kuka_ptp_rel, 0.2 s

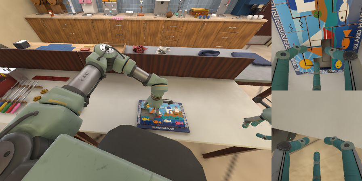R joints 116 72 -124 101 -113 95 -91, 431 -466 139, 0 0 -100, -3 -100 0, 44, tips 0 -30 146, 26 15 147, -26 15 146. L joints 94 13 -115 104 -116 78 -73, 435 18 39, 2 1 -100, -80 -61 -2, 51, tips 0 32 147, 32 -18 146, -28 -16 147. Torso joints 358. Base. Head 19 48. Camera 100 23 591, 63 22 -75, 32 -95 0

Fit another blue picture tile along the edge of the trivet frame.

R: GRIP(43.8)
L: PTP_REL {A1 0.95, A2 1.25, A3 0.59, A4 1.70, A5 0.21, A6 1.01, A7 2.75}
L: GRIP(48.7)
L: SET_index({index_x -3.7, index_y 2.7, index_z 0.0})
